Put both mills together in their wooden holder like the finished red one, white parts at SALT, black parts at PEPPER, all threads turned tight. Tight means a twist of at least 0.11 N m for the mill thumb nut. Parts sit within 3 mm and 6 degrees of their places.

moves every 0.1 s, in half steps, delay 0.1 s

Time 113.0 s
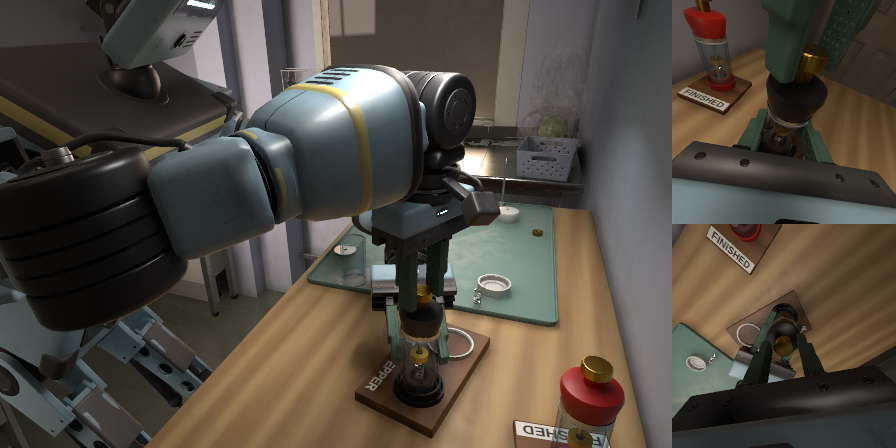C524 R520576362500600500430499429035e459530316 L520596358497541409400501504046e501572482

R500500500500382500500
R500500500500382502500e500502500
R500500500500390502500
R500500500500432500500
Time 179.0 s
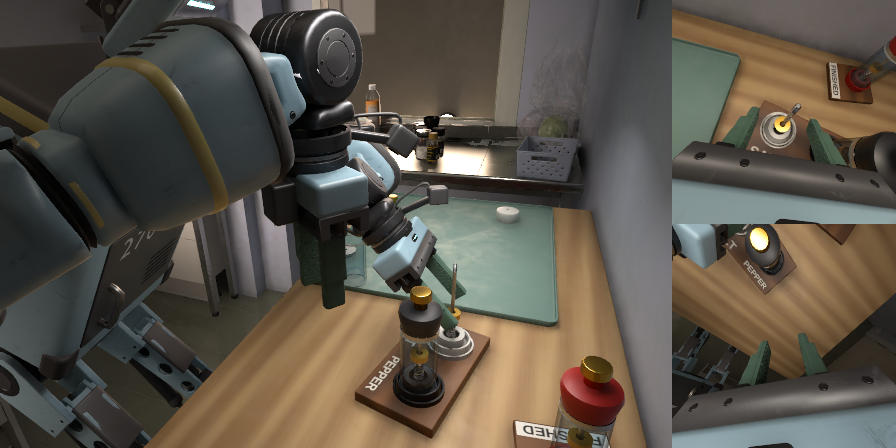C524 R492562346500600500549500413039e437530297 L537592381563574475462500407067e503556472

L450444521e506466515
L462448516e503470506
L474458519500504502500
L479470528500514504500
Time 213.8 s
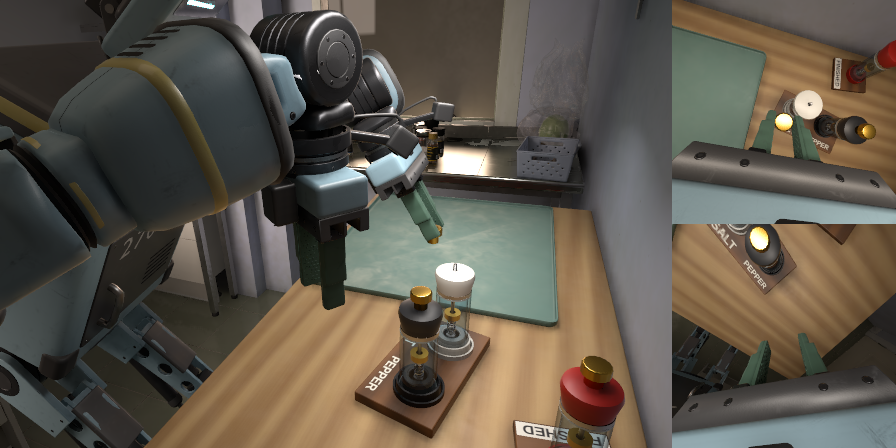C524 R492562346500600500549500413039e437530297 L531569391547587482463500407024e504536478

L501494468
L500498486
hold
hold
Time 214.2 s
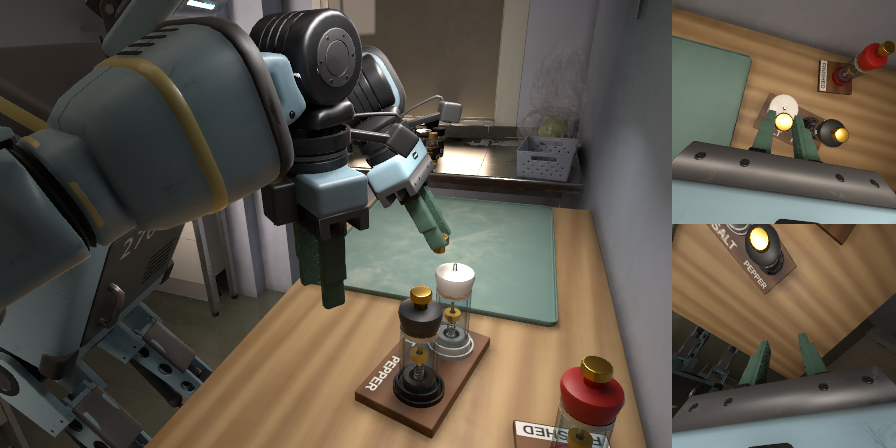C524 R492562346500600500549500413039e437530297 L531568383547586481463500407024e502535469

hold
hold
L510502495
L519504492
L523508489
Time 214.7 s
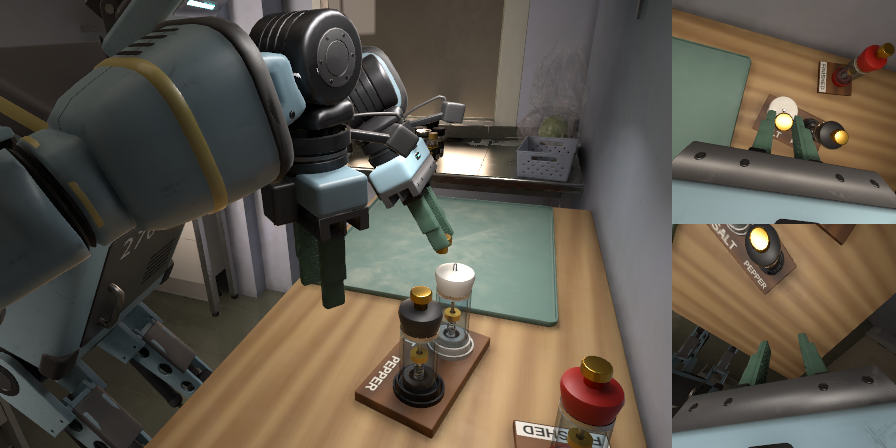C524 R492562346500600500549500413039e437530297 L532568382547586481463500407024e502535469

L521510490
L513514493
L506516497
L502516500
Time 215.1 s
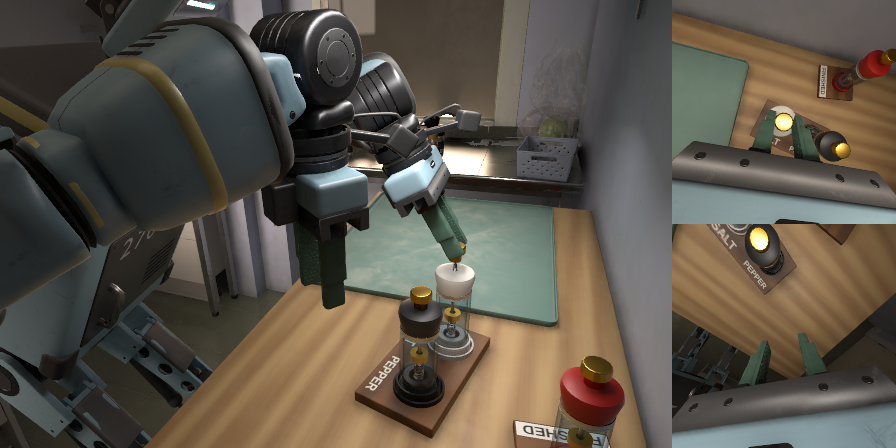C524 R492562346500600500549500413039e437530297 L536570381547586481463500407024e501536467

L502514500
L500508500
hold
hold
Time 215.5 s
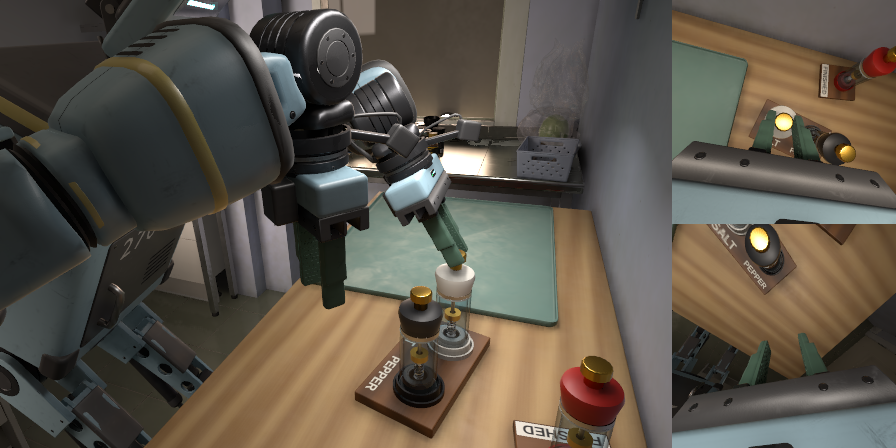C524 R492562346500600500549500413039e437530297 L536573381547586481463500407024e502538467

hold
L500500500500500500540
L500500500500500500540
L500500500500500500538
hold
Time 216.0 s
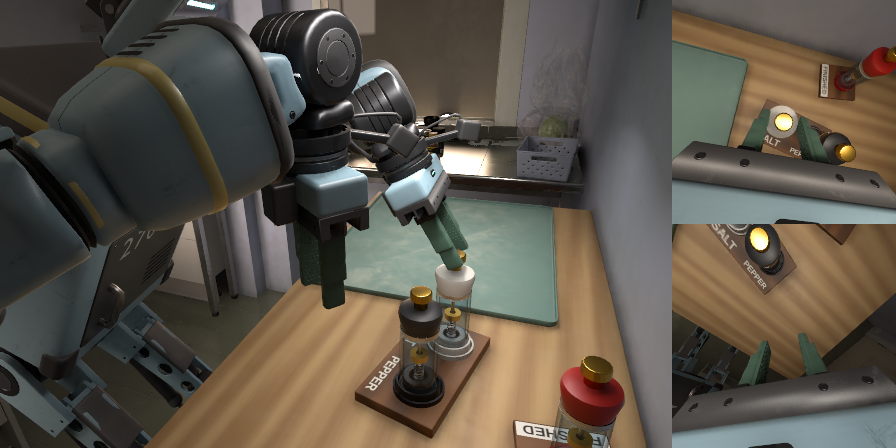C524 R492562346500600500549500413039e437530297 L536573381547586481463500407046e502538467

hold
hold
L498494502
L492484503
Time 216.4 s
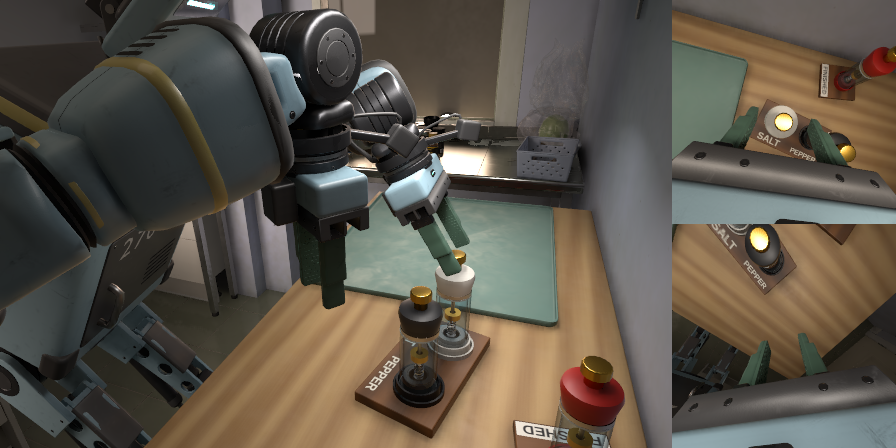C524 R492562346500600500549500413039e437530297 L536573381547586481463500407070e502538467

L477476511
L454474519
L446472522
L458472517
